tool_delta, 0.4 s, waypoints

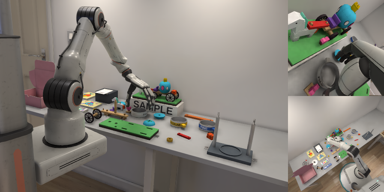R -7 467 1384, -1 99 -16, 99 0 -11, 116, tips 21 -2 177, 30 135 178, 6 135 178, -18 136 173, -40 137 151. Base. Camera 532, 1 28 96, 100 -5 0

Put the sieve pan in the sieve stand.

R498502506500500500494t500505500i500494500m500493500r500493500l501484504 B500500500
